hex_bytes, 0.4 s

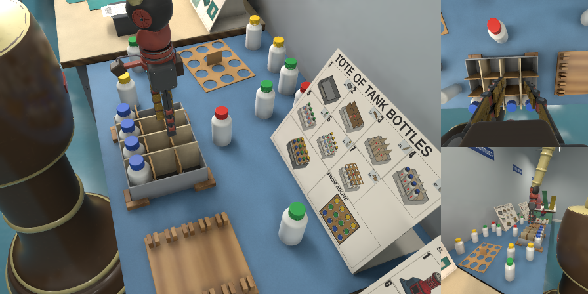R -125 606 623, 1 100 1, 33 0 -95, 49. Base. Camera 777, 0 75 66, 100 0 0

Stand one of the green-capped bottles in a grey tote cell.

A9CBD382B800800800994800800800
